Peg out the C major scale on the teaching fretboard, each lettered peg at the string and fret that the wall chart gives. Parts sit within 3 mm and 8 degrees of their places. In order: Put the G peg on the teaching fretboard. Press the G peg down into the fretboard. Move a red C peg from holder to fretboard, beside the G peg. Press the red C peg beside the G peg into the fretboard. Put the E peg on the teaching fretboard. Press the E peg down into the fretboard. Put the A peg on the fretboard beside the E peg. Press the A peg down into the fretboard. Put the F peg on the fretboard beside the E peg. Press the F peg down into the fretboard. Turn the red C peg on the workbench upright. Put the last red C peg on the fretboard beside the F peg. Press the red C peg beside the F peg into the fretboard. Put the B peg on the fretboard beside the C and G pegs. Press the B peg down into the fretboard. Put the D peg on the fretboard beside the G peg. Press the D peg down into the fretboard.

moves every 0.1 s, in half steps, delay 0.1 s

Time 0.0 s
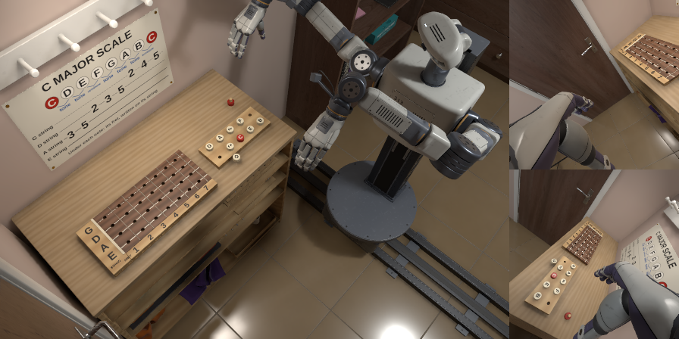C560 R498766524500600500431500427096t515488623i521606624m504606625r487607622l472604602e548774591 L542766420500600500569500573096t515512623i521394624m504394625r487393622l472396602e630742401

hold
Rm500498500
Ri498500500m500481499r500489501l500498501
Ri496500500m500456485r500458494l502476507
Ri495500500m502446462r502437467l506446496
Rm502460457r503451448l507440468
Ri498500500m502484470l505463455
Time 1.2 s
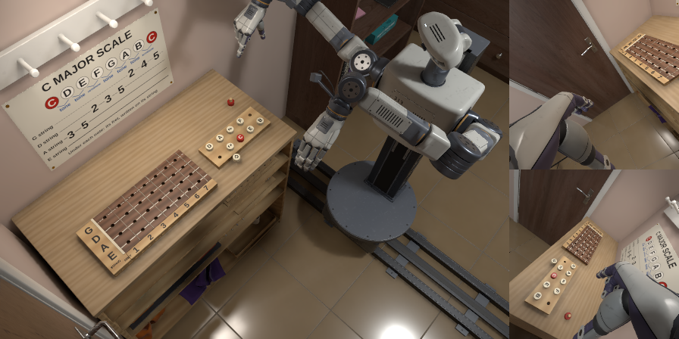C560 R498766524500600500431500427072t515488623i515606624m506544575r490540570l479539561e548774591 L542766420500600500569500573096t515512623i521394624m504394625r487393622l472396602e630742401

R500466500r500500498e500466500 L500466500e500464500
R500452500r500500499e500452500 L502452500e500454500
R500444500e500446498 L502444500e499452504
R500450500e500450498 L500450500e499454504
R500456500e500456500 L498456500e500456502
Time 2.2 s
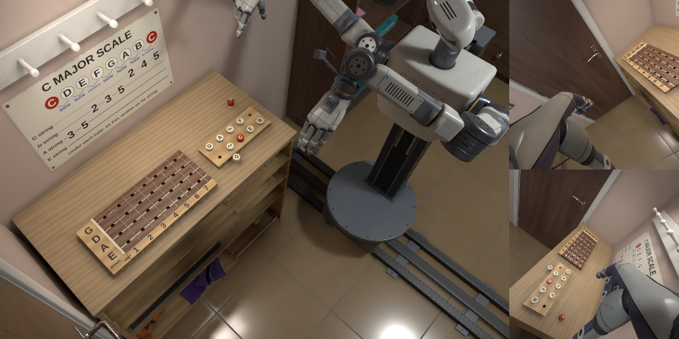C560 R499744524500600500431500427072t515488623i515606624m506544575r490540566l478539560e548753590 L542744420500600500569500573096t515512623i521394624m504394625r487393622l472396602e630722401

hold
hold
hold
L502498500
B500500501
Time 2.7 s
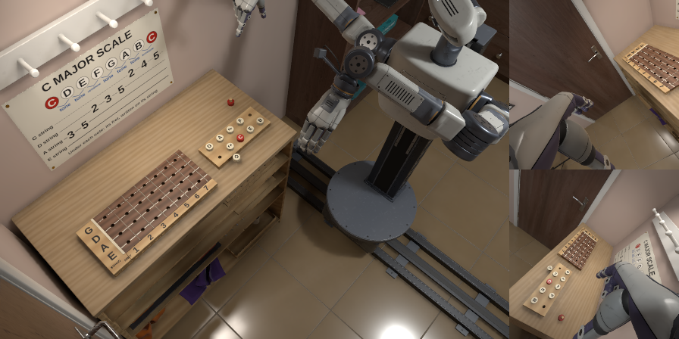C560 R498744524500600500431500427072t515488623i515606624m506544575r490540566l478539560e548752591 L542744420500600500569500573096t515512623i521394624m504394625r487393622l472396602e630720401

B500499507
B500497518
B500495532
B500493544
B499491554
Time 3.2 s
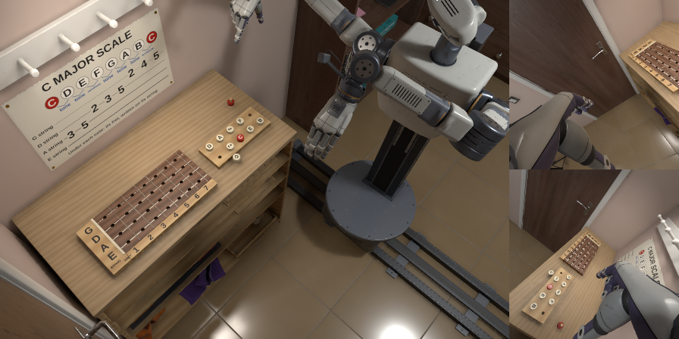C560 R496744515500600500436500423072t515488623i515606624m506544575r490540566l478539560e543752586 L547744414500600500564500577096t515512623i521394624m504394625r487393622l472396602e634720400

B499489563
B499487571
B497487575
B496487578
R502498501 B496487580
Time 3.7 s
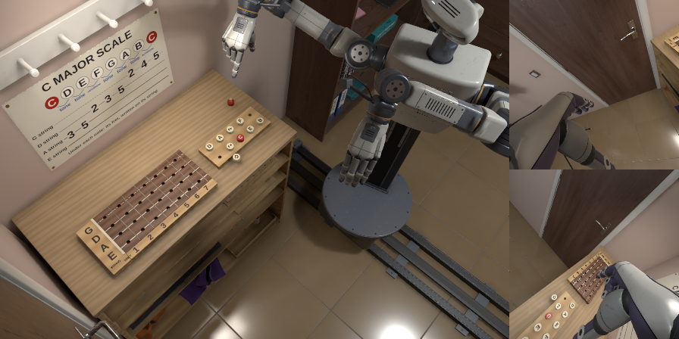C560 R493744480500600501457501410072t515488623i515606624m506544575r490540566l478539560e521751562 L566744395500600500543500590096t515512623i521394624m504394625r487393622l472396602e654720403

B496487579
B495488573
B495489569
B495491561
B495493552
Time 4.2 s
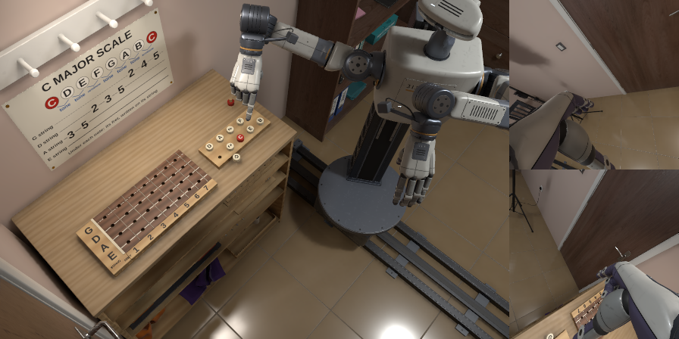C560 R500744444500600501483501401072t515488623i515606624m506544575r490540566l478539560e505751530 L594744382500600500517500599096t515512623i521394624m504394625r487393622l472396602e677720413

B496495541
B497496528
B498498516
hold
hold
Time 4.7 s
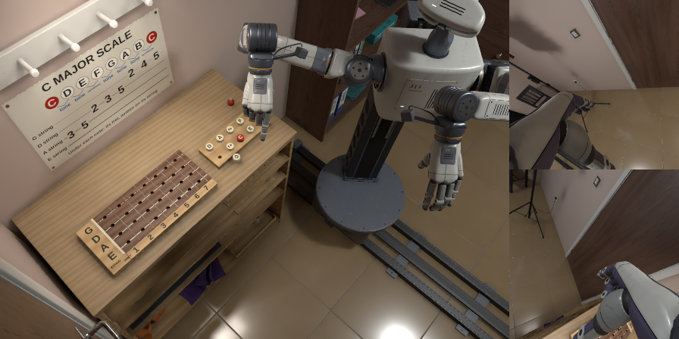C560 R507744430500600501494501400072t515488623i515606624m506544575r490540566l478539560e501751513 L607744379500600500505500600096t515512623i521394624m504394625r487393622l472396602e687720421

hold
hold
hold
R502500499
R502504493500498500500
R508508484500496500500
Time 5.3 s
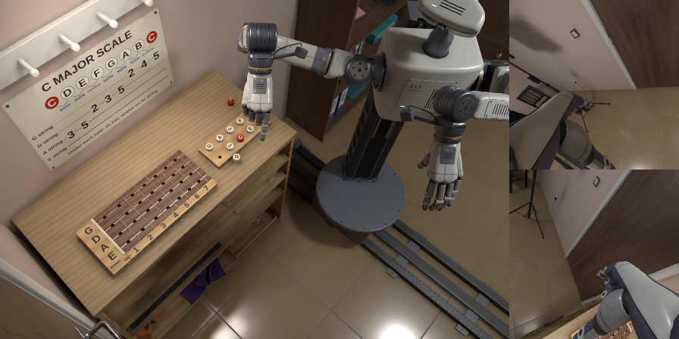C560 R507744430500600500494500400072t515488623i515606624m506544575r490540566l478539560e501751513 L607744380500600500505500600096t515512623i521394624m504394625r487393622l472396602e687720421

R513512477499494498500e494512479
R517516469499492498500e491520469
R521524461498488497500e491526462
R522530457499488496500e491530459
R525534458498488494500e492536458
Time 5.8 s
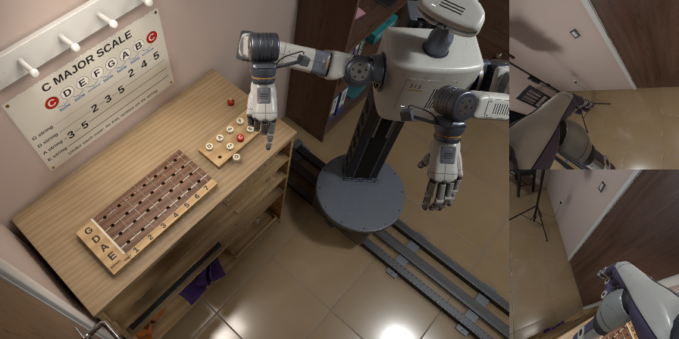C560 R511747424501600500501500400072t515488623i515606624m506544575r490540566l478539560e500755507 L607744380500600500505500600096t515512623i521394624m504394625r487393622l472396602e687720421

R526540455495488491500e493548455
R526548455494488489500e494560456
R524554459495490486500e497568460 Le500498500
R517560464495492484500e502576463
R511566471494496482500e506584475
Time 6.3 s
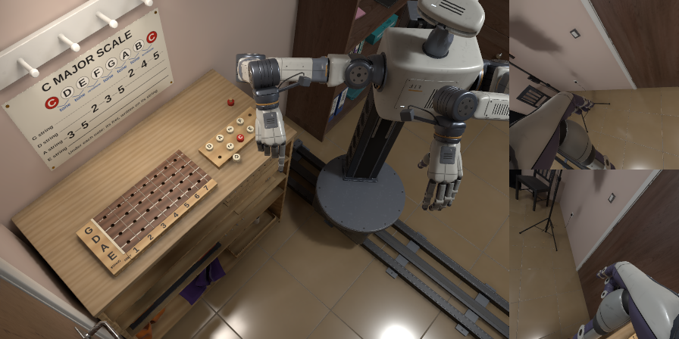C560 R518759412509599497511496401072t515488623i515606624m506544575r490540566l478539560e498768496 L607744380500600500505500600096t515512623i521394624m504394625r487393622l472396602e687720421

R504570479492500481500e511592489
R496576488494506476500e517596502
R486582498494510476500e522598516
R476584511496514478500e528594529
R466588524498520478500e533592543
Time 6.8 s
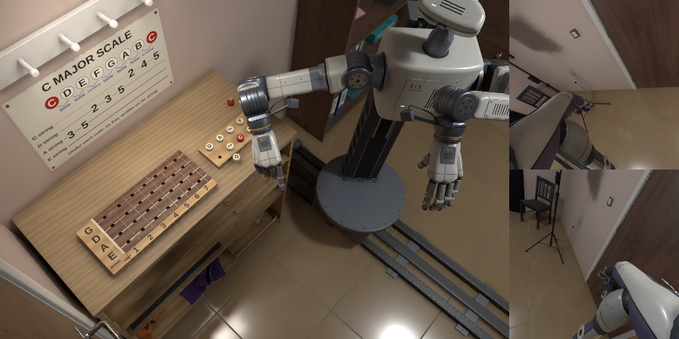C560 R518777407528596491508488401072t515488623i515606624m506544575r490540566l478539560e502791494 L607744380500600500506500600096t515512623i521394624m504394625r487393622l472396602e687720421

R457588539498524478500e539584556
R451586551499528483500e543574568
R445584563502532486500e546564576
R442580575504532489500e549552579
R442576585507534492500e549540583
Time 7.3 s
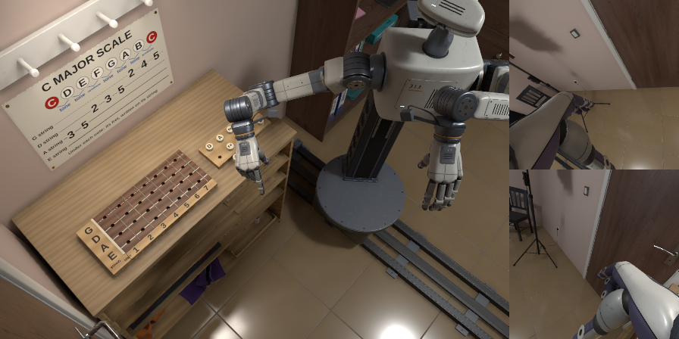C560 R507800418541589481483487402072t515488623i515606624m506544575r490540566l478539560e512813510 L607744380500600500506500600096t515512623i521394624m504394625r487393622l472396602e687720421

R443568593508534494500e551528585
R446558597510534497500e548518582
R452548598510532500500e547508577
R456540597510530503500e545502574
R463530589510526503500e539496563
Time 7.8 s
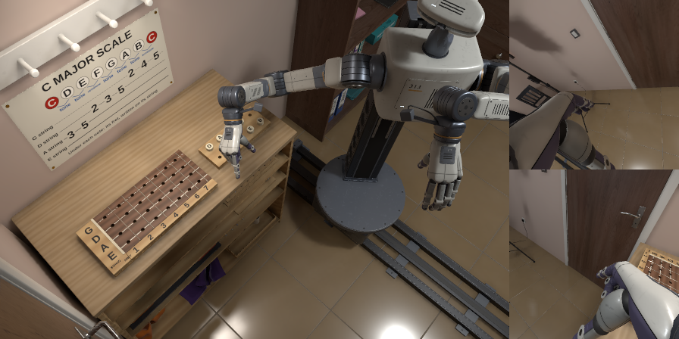C560 R493817442538589475454495412072t515488623i515606624m506544575r490540566l478539560e525820531 L607744380500600500506500600096t515512623i521394624m504394625r487393622l472396602e687720421

R469524580510522503500e533494553
R478516566508518504500e528492542
R482510552507514502500e523492533
R488504537504510502500e514492522
R493502521
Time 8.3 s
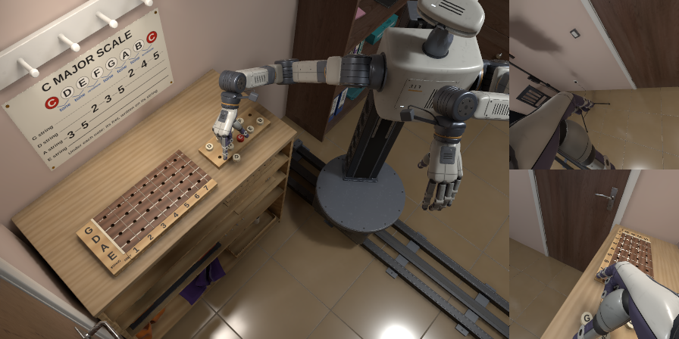C560 R485822461531591474438499422072t515488623i515606624m506544575r490540566l478539560e534819544 L607744380500600500506500600096t515512623i521394624m504394625r487393622l472396602e687720421

R498502507501502502500
hold
hold
hold
R502534499t500508502i500493502
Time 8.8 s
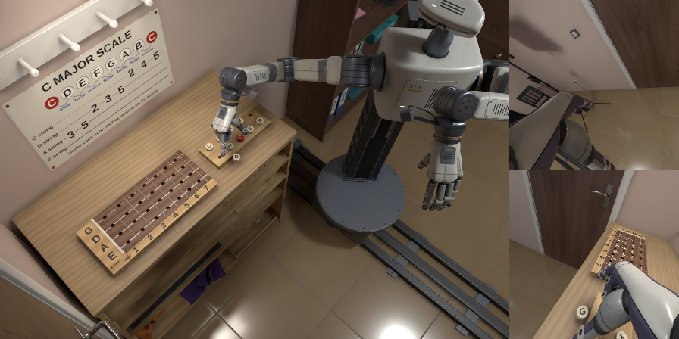C560 R484823464530592475436500424072t515488623i515606624m506544575r490540566l478539560e535819546 L607744380500600500505500600096t515512623i521394624m504394625r487393622l472396602e687720421

R502566499t500512501i500489501
R500576500502498499500t500512501i500487501
R499562498t500511500i500488500
R500536500500500500500t500511500i500488500
Rt500511500i500488500
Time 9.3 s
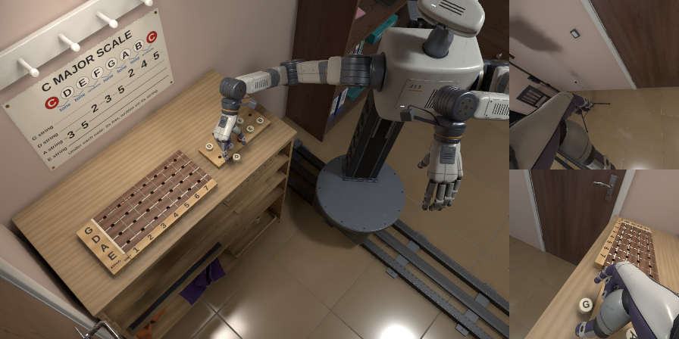C560 R484836464531592476436501423050t515502625i515590625m506544575r490540566l478539560e540823546 L607744380500600500505500600096t515512623i521394624m504394625r487393622l472396602e687720421

Rt500511500i500495500
Rt500503500i500495500
Rt500502500
Rt500502500
Rt500500499
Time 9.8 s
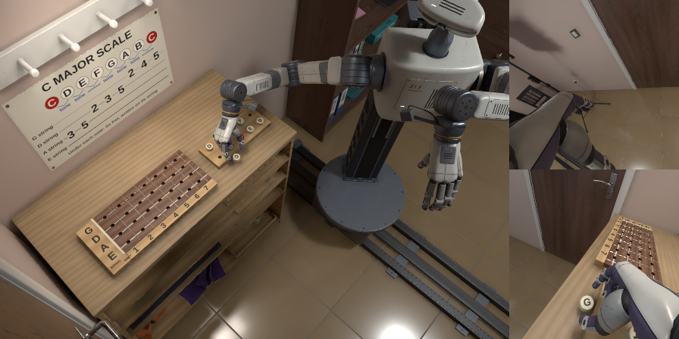C560 R484838464530592475436500423032t515514625i515578625m506544575r490540566l478539560e541824546 L607744380500600500506500600096t515512623i521394624m504394625r487393622l472396602e687720421

R500508497t500505499i500494499m500500499r500500499l501500499
R501518494t500505500i500495500m500500499r500500499
R502524496i500496500m500499500r499500500
R502524496t500504500i500496500m500500501r500500501
R502516499t500504500i500496500
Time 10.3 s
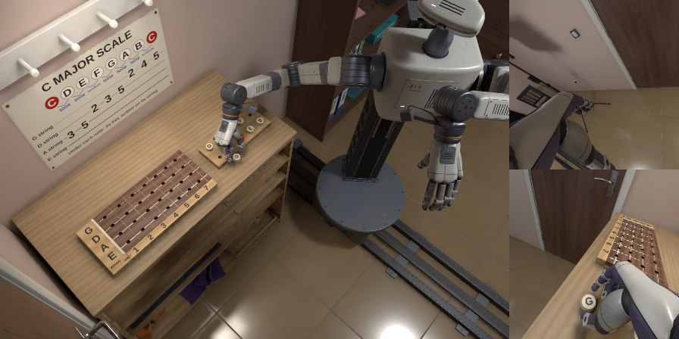C560 R485841463530592475436500423023t515519624i516573625m506543574r490540566l479539559e542825545 L607744380500600500505500600096t515512623i521394624m504394625r487393622l472396602e687720421

R502510499498502501500t500504500i500496500
Rt500504500i500496500
R500502500500500500500t499504500i499496500
Rt499504500i499496500
R500498500t500504500i500496500
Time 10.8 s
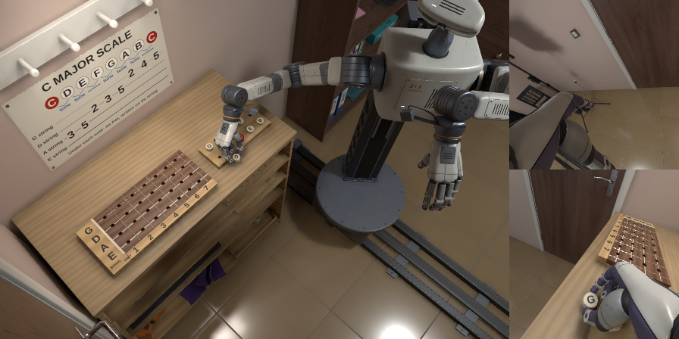C560 R485843463530592475436500423015t515525624i515567625m506544575r490540566l479539559e543826545 L607744380500600500505500600096t515512623i521394624m504394625r487393622l472396602e687720421

R500482500t500501500i500498500
R500460500500502500500t501505499i501494499m500500498r500500498
R493442498500520500500t501509498i501490497m500500497r500500497l500500497
R482432494500544500500t501511497i501489496m500500497
R466440486500560500500t501513497i502488497m500500497r500500497
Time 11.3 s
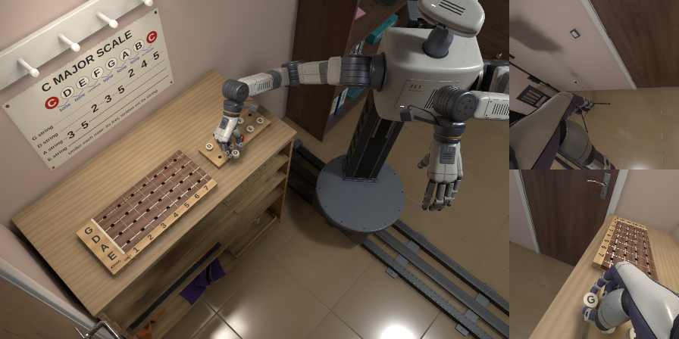C560 R484834463527592472429500430012t515526624i515565625m506544572r490540564l479539558e541824546 L607744380500600500505500600096t515512623i521394624m504394625r487393622l472396602e687720421

R449458476500564500500i502489497m500500497r500500497l501501498
R435478469500564500500m500500497r500500497l501501498
R430492468500566500500t501512497m500500497r500500497l501501498
R429498467500566500500i501488497m500500497r500500497l500500498
R429498467500566500500
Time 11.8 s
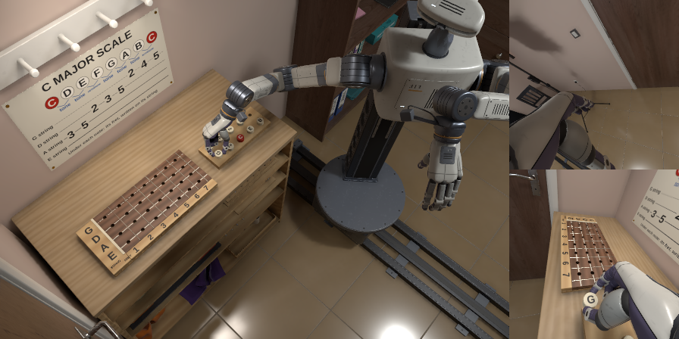C560 R468826456508592462402500480012t515527624i516565625m506544568r490540560l479540554e534823539 L607744380500600500505500600096t515512623i521394624m504394625r487393622l472396602e687720421

R430498466500566500500m500500497r500501497l500500498
R429502464500566500500
R429502464500566500500e442472426
R429502464500566500500m500501498r499501499l500501499e441462421
R430500466500564500500e445456416
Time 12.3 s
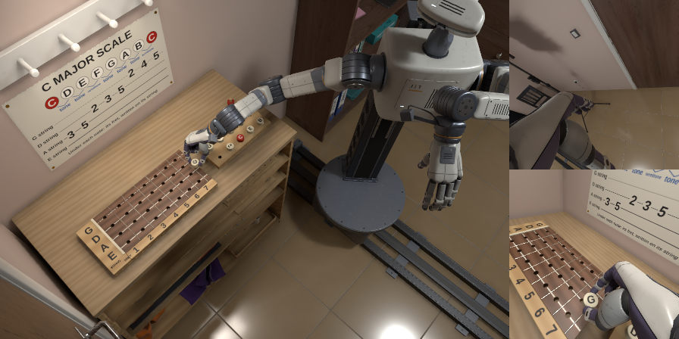C560 R449826447485592463407500538012t515527624i515565626m506544564r491541557l479540552e520820521 L607744380500600500505500600096t515512623i521394624m504394625r487393622l472396602e687720421

R429500464500564500500e446446408
R432500464500562500500r500502499
R439502467500558500500
R445504472500552500500e468438411
R453508478500544500500
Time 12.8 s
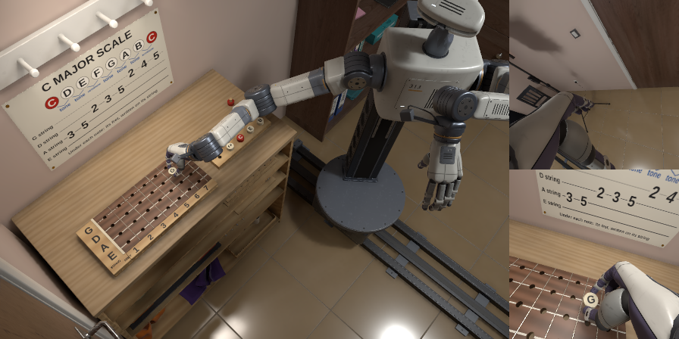C560 R431827438469592476441501581012t515527624i515565626m506545563r490543556l478541551e507806498 L607744380500600500505500600096t515512623i521394624m504394625r487393622l472396602e687719421

R459514483500538500500
R465518481500534500500
R478524484501526502500
R491530489501518502500
R499524496500510500500
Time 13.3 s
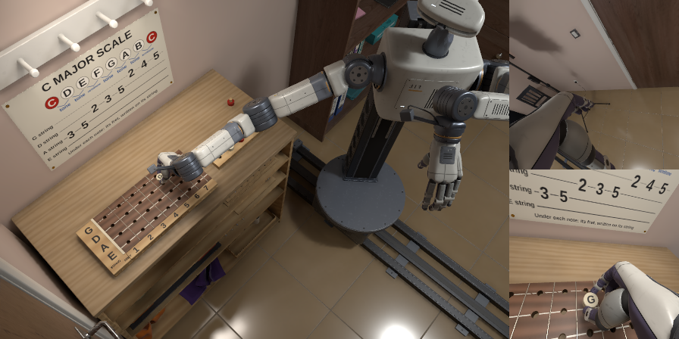C560 R422831435463592488468500595012t515527624i515565626m506545563r490543556l478541551e506797476 L607744379500600500505500600096t515512623i521394624m504394625r487393622l472396602e687720421

R500510500
R500502500
hold
Rt501513497i502487496l500501500
R503500500t501514496i502486495
R505502506t501515496i502485495
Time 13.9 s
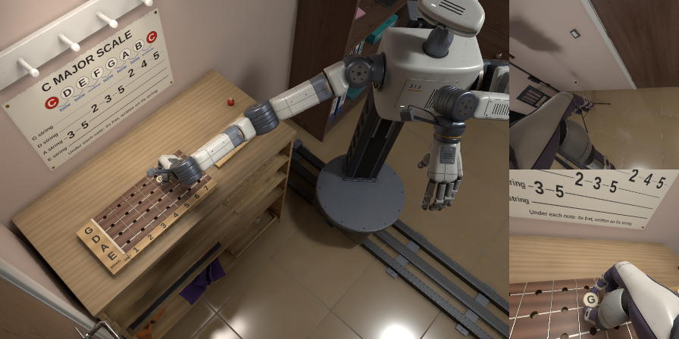C560 R422833435462592489471500596012t515527624i515565625m506545563r490543556l478542551e508797472 L607744380500600500506500600096t515512623i521394624m504394625r487393622l472396602e687720421

R503506508i502486496
R501512504
R500512500
R502512499
R502512499
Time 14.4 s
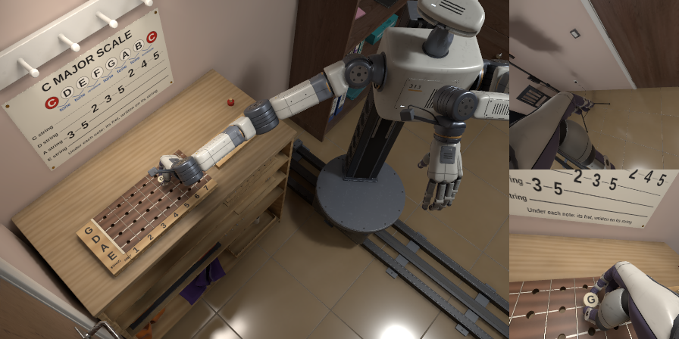C560 R422835436463592489471500596012t515527624i515565625m506545563r490543556l478542551e508799474 L607744380500600500505500600096t515512623i521394624m504394625r487393622l472396602e687720421

R500514500
R500510500
hold
R500502500
hold
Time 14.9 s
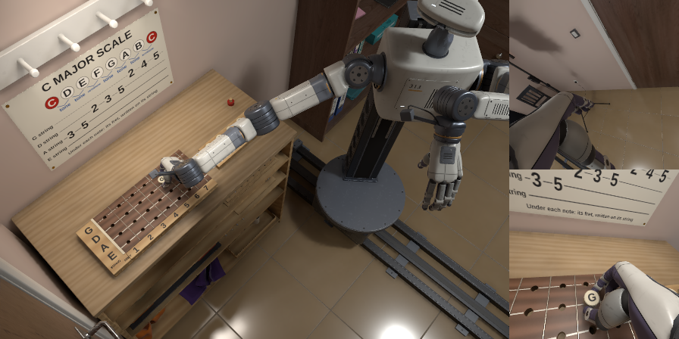C560 R422838435463592489471500596012t515528624i515565625m506545563r490543556l478542551e508800474 L607744380500600500505500600096t515512623i521394624m504394625r487393622l472396602e687720421

Rt502516496i503483495
Rt502518495i503482494
R500502500i503481494
R500504500
R500506500
hold
R500502500
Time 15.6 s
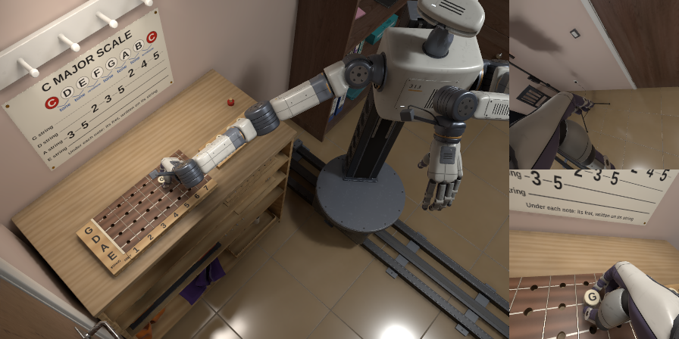C560 R422839436463592489471500596012t515528624i515564625m506545563r490543556l478542551e508800474 L607744380500600500505500600096t515512623i521394624m504394625r487393622l472396602e687720421

hold
hold
R499502498500512500500
R499502498500520500500
R500502497500516500500
hold
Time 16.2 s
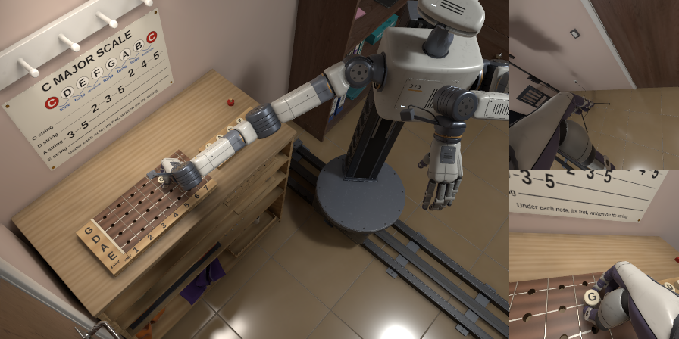C560 R422839435462592492479500598012t515528624i515564625m506545563r490543556l478542551e509798469 L607744380500600500505500600096t515512623i521394624m504394625r487393622l472396602e687720421

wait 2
R500500500t501510498i502491498
R500498500t500501500i500499500
Rt500498500i500502500
R500494500t500496500i500504500
R500466500t500490500i500511500m500500502r500499502l500499501
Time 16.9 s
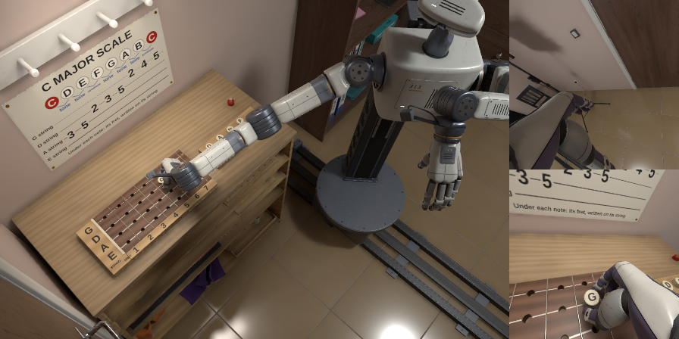C560 R422839435461592492480500598014t515526625i515566626m506545563r490543556l478542551e509798468 L607744380500600500505500600096t515512623i521394624m504394625r487393622l472396602e687720421

R499440498t500490500i500511500m500499507r500496504l501498505
R503446488494500499500t500494500m500498508r500499505l500499503
R508476474488500497500i500502500m500499507r500499503l501498505
R510498467486500495500m500500505r500501504l500499504
R508508468488500497500
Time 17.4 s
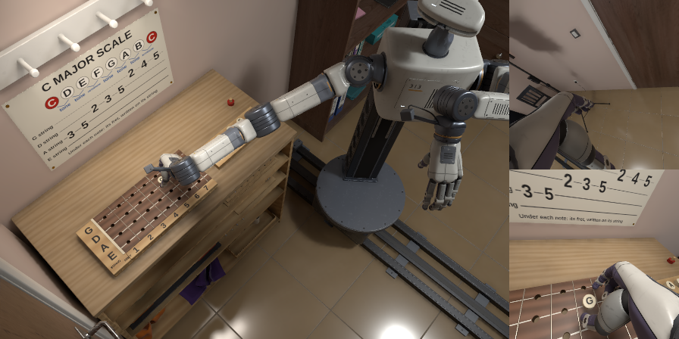C560 R423829433462592489480504598029t515516625i515578626m506543571r490541561l478540555e508795468 L607744380500600500505500600096t515512623i521394624m504394625r487393622l472396602e687720421

R504510479492500499500r500500503l500500502
R501510492
R500512500r500500502l501500501
R500518500r500500502
R499528498r500499501
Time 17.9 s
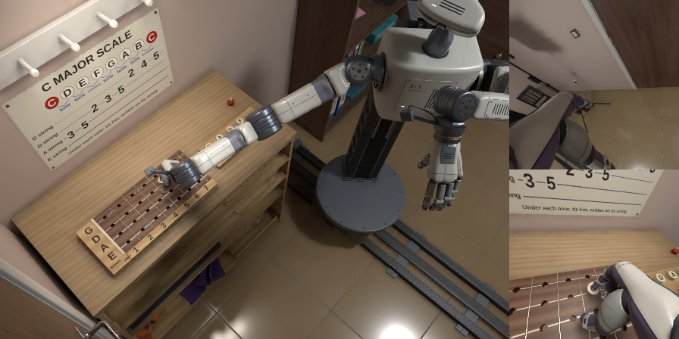C560 R424832428463591483480511598029t515516625i515577626m506543574r490541565l478539559e509795465 L607744380500600500505500600096t515512623i521394624m504394625r487393622l472396602e687720421

R499538498r500499501
R498540497
R496540495i499504500
Ri499505500
R497532492i498505500
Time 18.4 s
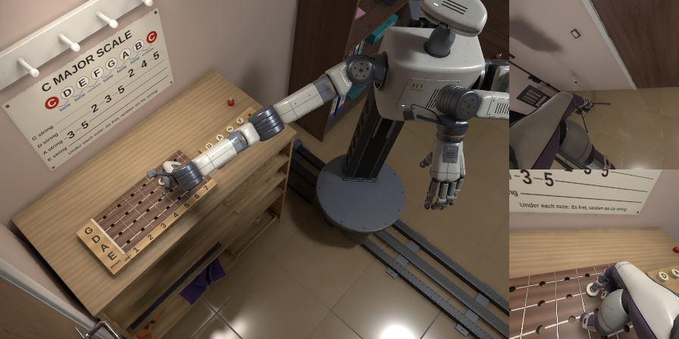C560 R424835429462591484481509598028t515516625i516574625m506543574r490540566l479539559e510796464 L609743380500600500505500600096t515512623i521394624m504394625r487393622l472396602e687720421

Ri498505501
Ri498506501
R498520494
R498494494496498495500
R502466499496494495500i497506502
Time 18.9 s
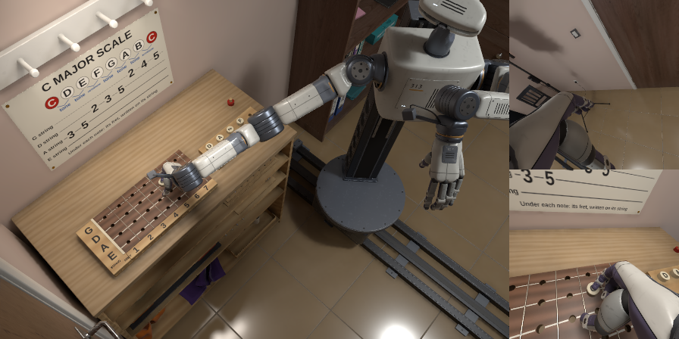C560 R424836428462591484480509598029t515516625i516576625m506543574r490540566l479539559e510796464 L608743380500600500505500600096t515512623i521394624m504394625r487393622l472396602e687720421

R513460513499486498500
R531468529500478500500i501498500
R538478536500474500500i502496499
R538482536500474500500e500542581
R546492540503468500500e519564576
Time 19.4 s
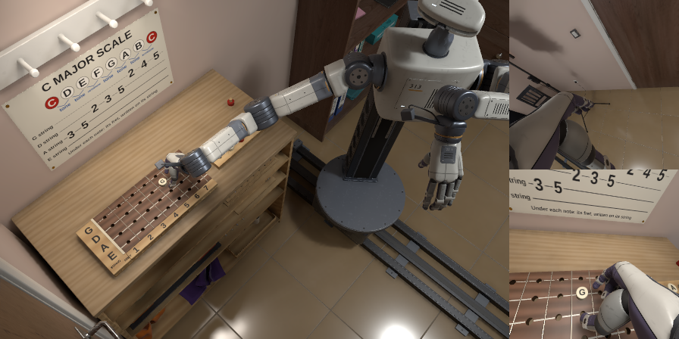C560 R430828433466591478465510593030t515516625i515578625m506543574r490540566l479539559e507801479 L607743380500600500505500600096t515512623i521394624m504394625r487393622l472396602e687720421

R557502554503462500500i500499500e532574589
R567504567504456502500
R577502577502450503500
R587504582502446503500
R589504582502442503500
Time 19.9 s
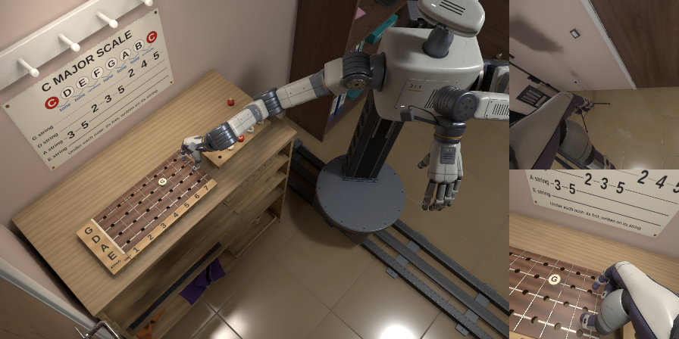C560 R448828449475592468432507573029t515516625i515577625m506543574r490540566l479539559e515818504 L607744380500600500506500600096t515512623i521394624m504394625r487393622l472396602e687720421

R587504579502442503500
R587504579502444503500e590532612
R587504579502444503500e599520611
R587506579502442503500e608512606
R585506576501444504500e614504594
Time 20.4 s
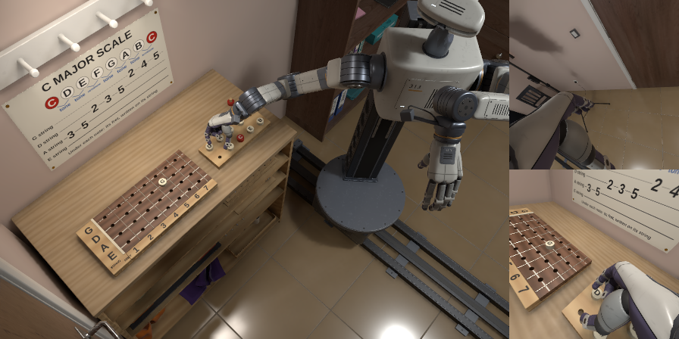C560 R471829469491592462405503530029t515516625i515577625m506543574r490540566l479539559e538829535 L607744380500600500506500600096t515512623i521394624m504394625r487393622l472396602e687720421

R577512569500450503500e612496582
R563518558500456503500
R542530538500466503500
R524536522500478500500
R509524508500490500500
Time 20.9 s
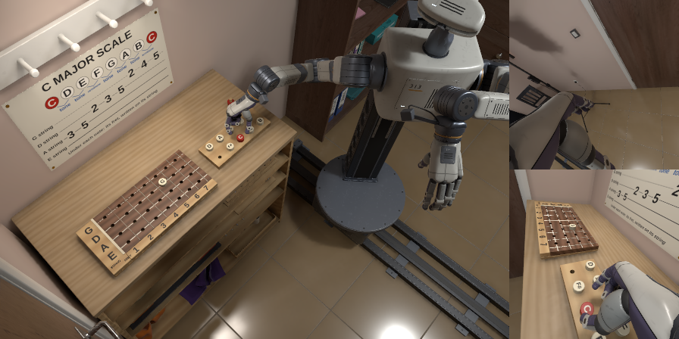C560 R488834484503592461400500491029t515516625i515577625m506543574r490540566l479539559e565828554 L607744380500600500505500600096t515512623i521394624m504394625r487393622l472396602e687720421

hold
hold
hold
R499512498t500505500i500495500
R499524496500500497500
R501528494t500505500i500495500
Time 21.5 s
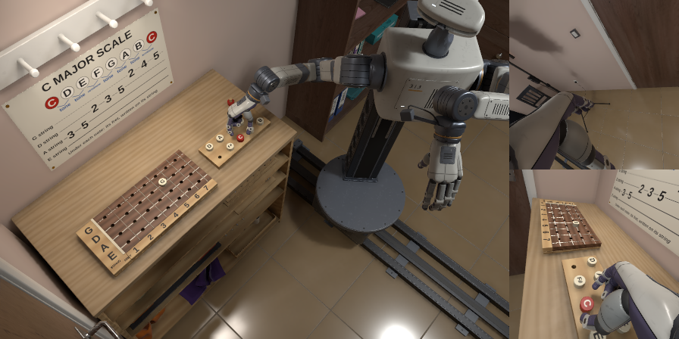C560 R489836485504592461401499489027t515517625i515576625m506543574r490540566l479539559e568829555 L607744380500600500505500600096t515512623i521394624m504394625r487393622l472396602e687720421

R500522497t500505500i500495500
R500516497t500505500i500495500
R499508498t500505500i500495500
R500504500t500505500i500495500
Rt500505500i500495500
